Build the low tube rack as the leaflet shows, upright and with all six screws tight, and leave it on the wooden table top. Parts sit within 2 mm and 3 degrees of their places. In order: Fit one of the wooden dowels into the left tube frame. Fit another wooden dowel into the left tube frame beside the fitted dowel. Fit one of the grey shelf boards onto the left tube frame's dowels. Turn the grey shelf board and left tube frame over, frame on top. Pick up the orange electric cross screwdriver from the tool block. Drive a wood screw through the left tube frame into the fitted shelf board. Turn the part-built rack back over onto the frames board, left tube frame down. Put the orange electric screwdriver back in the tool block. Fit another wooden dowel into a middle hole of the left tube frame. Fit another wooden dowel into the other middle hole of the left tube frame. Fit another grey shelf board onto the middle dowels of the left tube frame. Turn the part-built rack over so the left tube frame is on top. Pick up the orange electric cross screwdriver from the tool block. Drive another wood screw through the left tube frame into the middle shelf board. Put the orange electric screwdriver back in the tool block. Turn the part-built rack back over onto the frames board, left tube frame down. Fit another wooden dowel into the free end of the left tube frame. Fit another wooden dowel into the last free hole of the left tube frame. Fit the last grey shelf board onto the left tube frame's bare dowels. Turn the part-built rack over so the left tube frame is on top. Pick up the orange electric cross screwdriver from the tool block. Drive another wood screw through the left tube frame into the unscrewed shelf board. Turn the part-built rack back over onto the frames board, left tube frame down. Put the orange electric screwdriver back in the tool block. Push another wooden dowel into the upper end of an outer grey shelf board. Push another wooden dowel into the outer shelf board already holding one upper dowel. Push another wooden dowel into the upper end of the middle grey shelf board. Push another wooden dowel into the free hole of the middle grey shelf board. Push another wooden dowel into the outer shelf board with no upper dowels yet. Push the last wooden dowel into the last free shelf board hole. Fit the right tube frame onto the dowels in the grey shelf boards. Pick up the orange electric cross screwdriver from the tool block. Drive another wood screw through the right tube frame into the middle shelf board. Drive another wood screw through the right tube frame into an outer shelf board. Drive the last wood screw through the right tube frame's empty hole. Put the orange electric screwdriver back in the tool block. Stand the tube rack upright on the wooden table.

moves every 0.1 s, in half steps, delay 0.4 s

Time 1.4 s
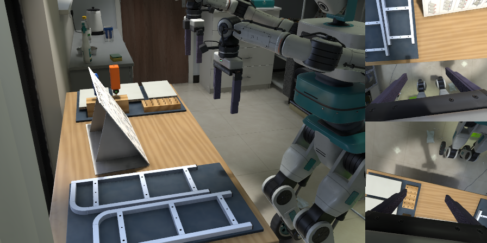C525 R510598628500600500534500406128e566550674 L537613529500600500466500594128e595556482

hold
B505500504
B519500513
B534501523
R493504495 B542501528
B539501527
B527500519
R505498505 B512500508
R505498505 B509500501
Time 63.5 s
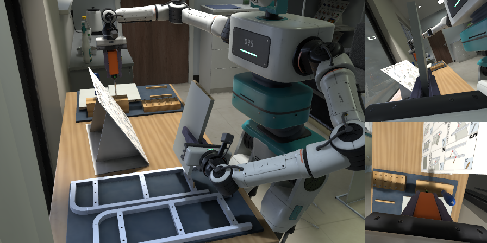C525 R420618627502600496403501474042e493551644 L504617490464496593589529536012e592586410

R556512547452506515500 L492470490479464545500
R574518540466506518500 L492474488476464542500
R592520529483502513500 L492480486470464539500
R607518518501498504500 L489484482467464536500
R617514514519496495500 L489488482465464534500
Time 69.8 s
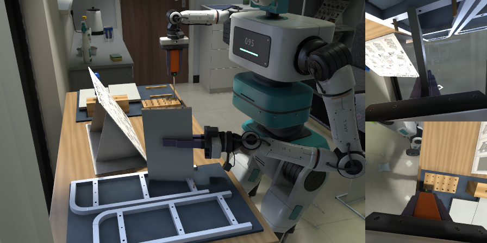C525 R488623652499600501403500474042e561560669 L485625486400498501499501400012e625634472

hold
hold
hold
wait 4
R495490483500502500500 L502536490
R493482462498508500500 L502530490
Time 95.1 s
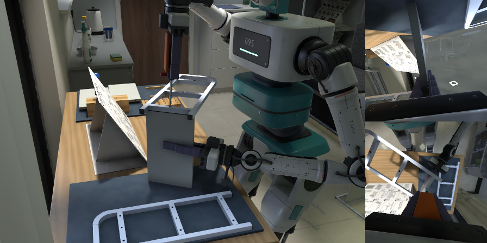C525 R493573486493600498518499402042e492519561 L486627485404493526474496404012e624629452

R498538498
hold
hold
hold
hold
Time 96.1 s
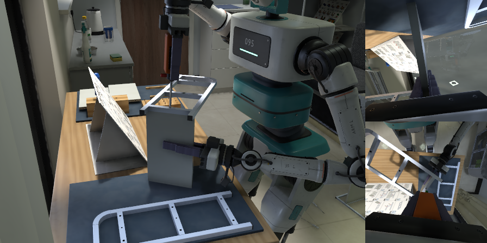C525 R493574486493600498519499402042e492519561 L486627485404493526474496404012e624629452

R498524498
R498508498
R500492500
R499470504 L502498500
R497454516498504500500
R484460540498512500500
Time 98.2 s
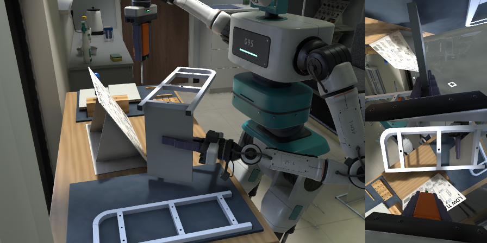C525 R463577547498600499454498411042e485526616 L485621485404494526474504404012e623628449

R454542595502530498500e519538548 L498474498558512482500
R454546595502528498500e520536544 L502476498556512482500
R456546595502528500500e521530539 L506482499554514482500
R456548595502528500500 L510484502555514480500
R456550593502528500500 L512486502553516479500
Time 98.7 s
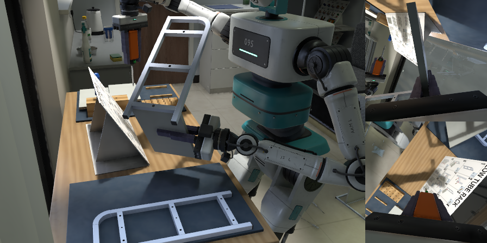C525 R450589575500600499430499428042e490537635 L482614484405498531473557423012e617624439

R456552592502528500500 L515486505550518481500
R454554591502528500500 L519490506549520479500
R457556590502528500500 L523492506547522476500
R460554584502526500500 L526496505546522474500
R463550577502524500500 L529498506544522474500
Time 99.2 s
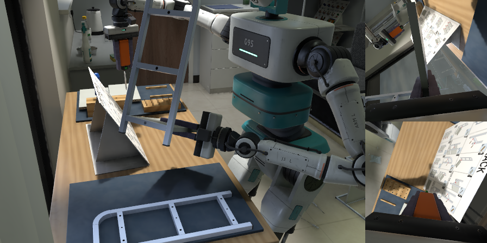C525 R437603601501600500413501450042e495547645 L484609485410496543480593468012e614615428

R471536556502518502500 L533498508542524471500
R481522535502510502500 L535498511540524471500
R491508517 L537500511536524468500
L540504514535524468500
L542508514535524466500
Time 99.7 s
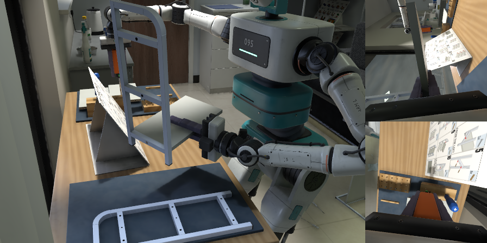C525 R426618624503600501404503473042e496552647 L491609486419493558505598519012e610594413

L544510514533524465500
R500498498500502500500 L548514515529526463500
L550518515528526460500
L552524514524524458500
R502496500 L556530517520526457500e489484496
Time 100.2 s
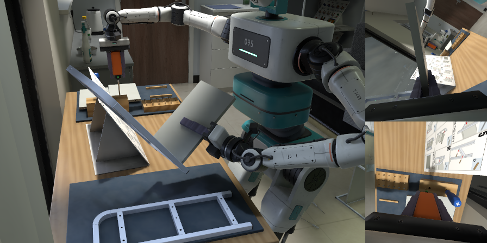C525 R424620627502600502403502475042e495553647 L502612490433495574547574547012e607582408

L562538516516528458500e482486497
L564544516512528457500e478492498
Re502496500 L559546513509524463500
L549544511505520472500
L533536506501514484500
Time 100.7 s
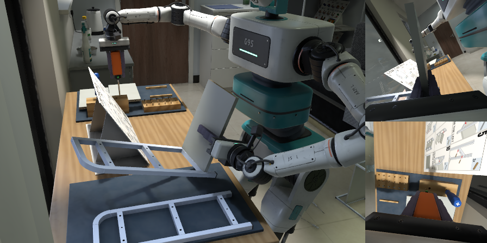C525 R424620627502600502403502476042e495553647 L517619494454500589584531544012e604576407

L516526503499506496500
L506520501498502502500
L502516500
R500498500 L500510500
L500512498
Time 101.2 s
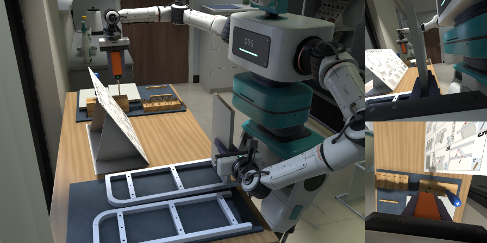C525 R424620627502600502403502476042e495553647 L530632497473506596596500527012e597576407

hold
hold
hold
L500500500500500500500
hold
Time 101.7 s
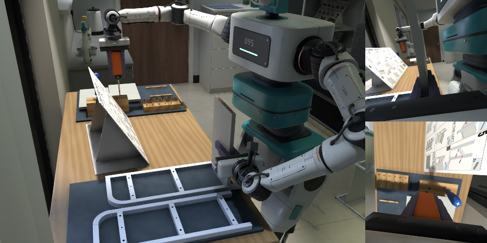C525 R424620627502600501403502476042e495553647 L531634497473506596596500527012e597577407

hold
hold
hold
hold
hold
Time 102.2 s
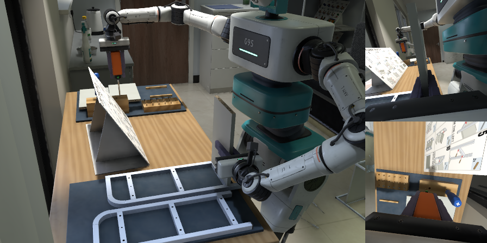C525 R424620627502600502403502476042e495553647 L531634497473506596596500527012e597577407

hold
hold
L500500500500500500533
hold
hold
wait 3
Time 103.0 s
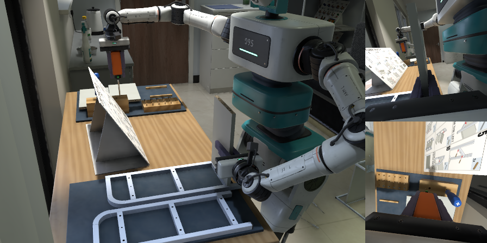C525 R424620627502600502403502476042e495553647 L531634497473506596596500527012e597577407

L503502496
R494498497500498502500 L504506491498500502500
R489498494 L506508477497500504500
R485498493500496502500 L510502457497500504500
R483500493500496502500 L515496440
R489508496500498502500 L520492428498500500500
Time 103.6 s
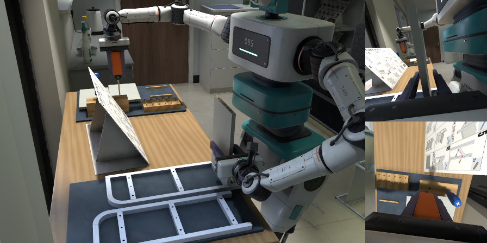C525 R424620627502600501403502476042e495553647 L531634497473506596596500527045e597577407

R496516499 L523492421
R500526500 L523492421
R500536500 L519494430500500500500
R500544500 L515496450
R500544500 L510496469
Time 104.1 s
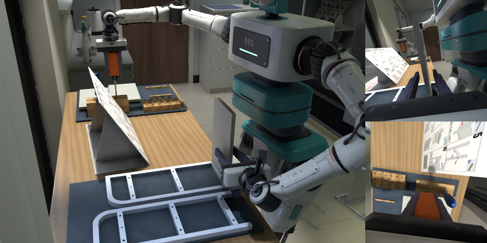C525 R420622626500600501404500473042e493553645 L534634484473508596596502527045e603574406

R500540500 L503498486
R500530500 L501500496
R500518500
R500508500
hold
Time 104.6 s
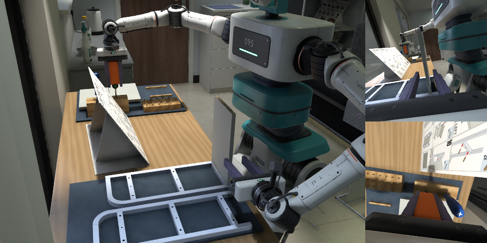C525 R420632626500600501404500473042e492555644 L539632468473509596596502527045e609572406

hold
R500498498
hold
hold
hold
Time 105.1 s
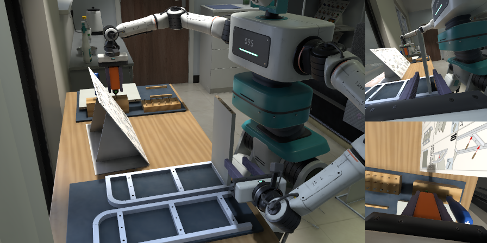C525 R420638626500600501404500473042e492557644 L539632467473509596596502527045e609572406

R500500500500500500516
hold
hold
hold
hold
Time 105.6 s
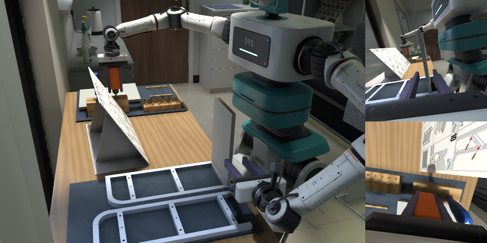C525 R420637626500600501404500473042e492557644 L539632467473509596596502527045e609572406

hold
R500498500
R500492500
R500482500
R502464500
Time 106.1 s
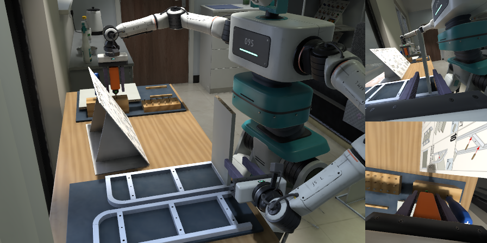C525 R420637626500600501404500473058e492557644 L539632467473508596596502527045e609572406

R502446500
R500426502
R500412502
R500406500e499470494
R504406503500498500500e505468497
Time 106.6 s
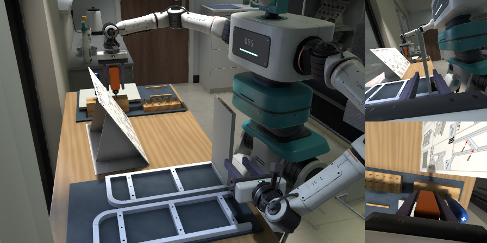C525 R420633626500600501404500473058e492556644 L539632467473508596596502527045e609572406

R516408513498492502500
R532420526497488504500
R554450539499480506500
R572484542501476504500
R581526534502482502500
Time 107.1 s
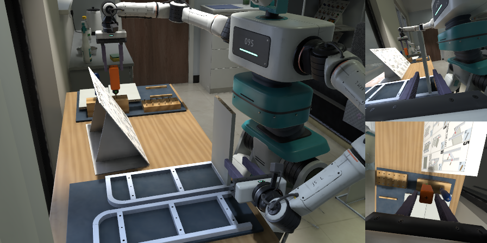C525 R421609626499600501404499473058e494549645 L539632467473508596596502527045e609572406

R584560520500492502500
R584578508498502502500
R584586499496508499500
R586588498495512495500e579562525
R588584496495514495500e580562517
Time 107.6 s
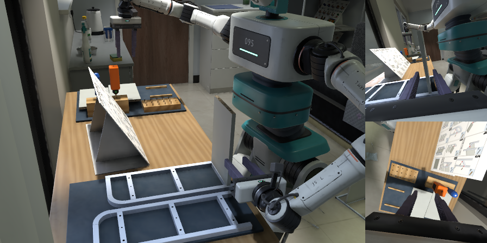C525 R436600635494600500410495457058e508556658 L539632467473508596596502527045e609572406

R590578497497514493500e579554511
R592574499499512494500e584528510
R591570503501510492500e582514507
R582558505503508493500e571516501
R558540503503506494500e547516497
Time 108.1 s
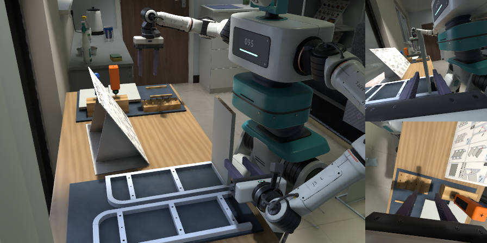C525 R460623636494600497407493464058e531574666 L539632467473509596596502527045e609572406

R536524501
R518512501
R506504501500500498500
hold
hold
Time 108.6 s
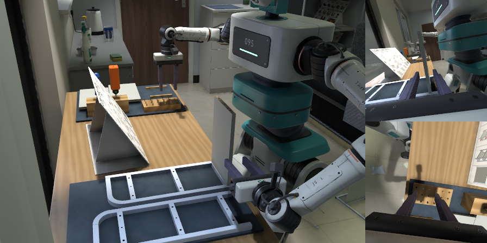C525 R482639636499600499404499473058e551581667 L539632467473508596596502527045e609572406

hold
hold
hold
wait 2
R498504500500500500460
R498510500
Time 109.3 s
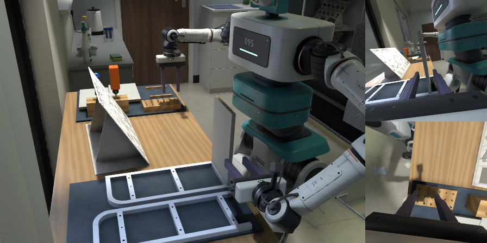C525 R484641637500600500404500473058e553581667 L539632467473508596596502527045e609572406

R500514500
R502518500
R502520500
R500520500
R500520500
R500520500
R500520500e502506498
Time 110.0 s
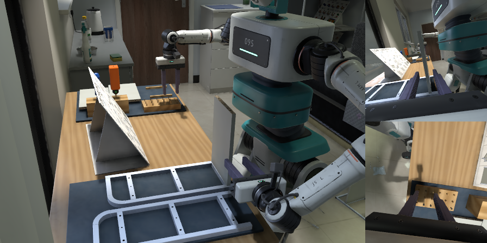C525 R484644636500600500404500473039e553580667 L539632467473508596596502527045e609572406

R500520500e502508498
R500520500
R500520500
R500516500
R500512500
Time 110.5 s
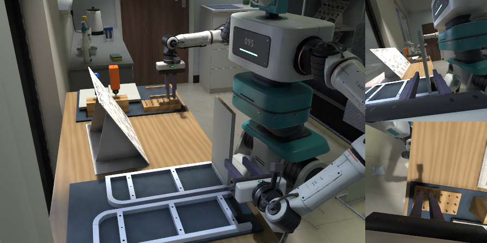C525 R484650636500600500404500473018e553581667 L539632467473508596596502527045e609572406

hold
R500502500
hold
hold
R500500500500502500482
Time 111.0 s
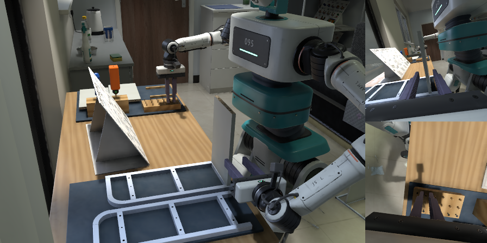C525 R484654636500600500404500473018e552581667 L539632467473508596596502527045e609572406

hold
hold
hold
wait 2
R500498500
R500494500
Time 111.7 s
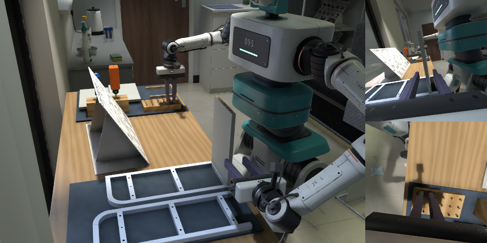C525 R484655636500600500403500474015e552581667 L539632467473508596596502527045e609572406

R500486500
R500476500e502504498
R500468498e502504498
R500462492e496498501
R497460481e486498501
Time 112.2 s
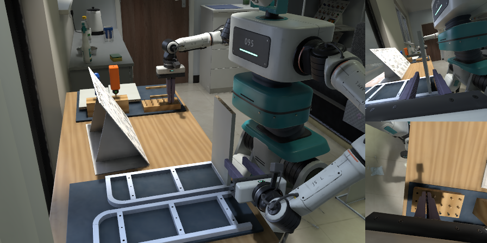C525 R484654636500600500403500474004e552581667 L539632467473508596596502527045e609572406

R494462458500498500500
R491466431
R489472408500498500500
R490476392e405468494
R489478386498498500500e391450486 Le496494499
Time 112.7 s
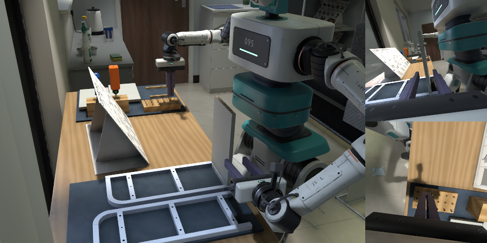C525 R484644633500600500403500474004e552581667 L539632467473508596596502527045e609572406

R491478384498498500500
R493482383
R496486381
R498490382496498499500
R500492382
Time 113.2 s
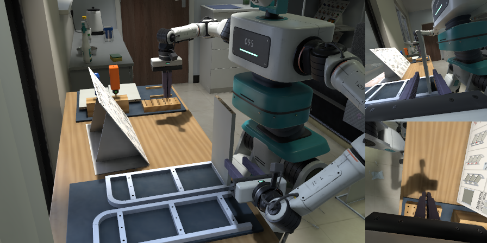C525 R481637606500600501404500472004e529572666 L539632467473508596596502527045e609571406

R502494380e405446401
R504496381e415452388
R506498381498502500500e428464387
R508500381e441476383
R510502382e453484383
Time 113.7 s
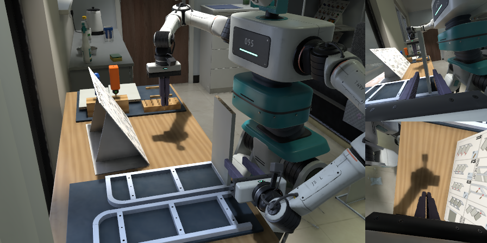C525 R480633574500600501404500471004e497554649 L539632467473509596596502527045e608571406

R512504380e464492379
R514508381498500500500e473496381
R516510381
R518512381
R520516384498502502500
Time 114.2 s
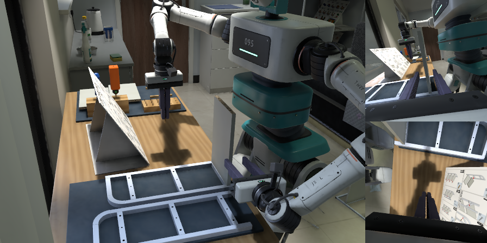C525 R483633542501600501404501472004e478544616 L539632467473509596596502527045e608571406

R522518384
R524522384498500502500
R524526384
R525530387e537530399
R526532395496502501500e544528405
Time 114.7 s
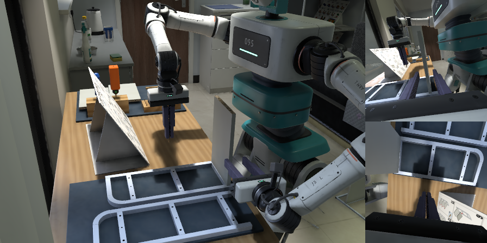C525 R489637510501600502404501473004e474546582 L539632467473509596596502527045e608571406

R524532407e546532417
R517526430e538530440
R509518453e525524466
R500510478
hold
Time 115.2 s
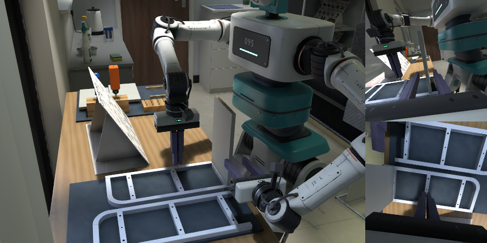C525 R497645480501600502404501473004e483554552 L539632467473509596596502527045e608571406

hold
hold
hold
hold
hold
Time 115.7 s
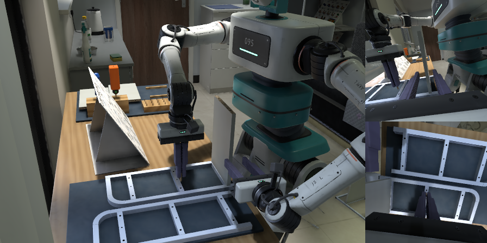C525 R499648472500600500404500474004e490559543 L539632467473508596596502527045e608571406

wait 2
R500506498
R501514496
R501522494
R501526494498500502500
R498524498
R500518500
R500514500
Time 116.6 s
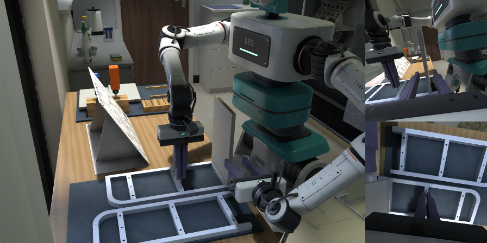C525 R499650471500600500404500474004e490560542 L539632467473508596596502527045e608571406

R500510500
hold
hold
R500510498
R500514498
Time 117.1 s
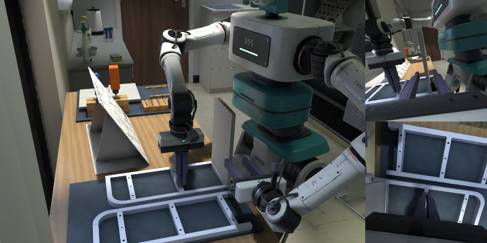C525 R499655471500600499404499474004e491563542 L539632467473509596596502527045e608571406

R500518498
R500520498
hold
hold
R498502498
hold
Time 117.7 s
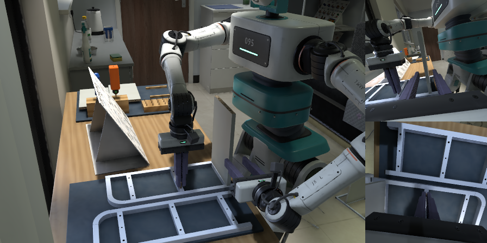C525 R499656471499600500404499474004e491564541 L539632467473509596596503527045e608571406

hold
hold
R500500500500500500500
hold
hold
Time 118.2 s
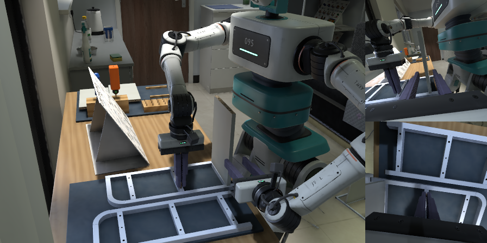C525 R499657471500600500404500474004e491564541 L539632467473508596596502527045e608571406

hold
R500500500500500500514
hold
hold
hold
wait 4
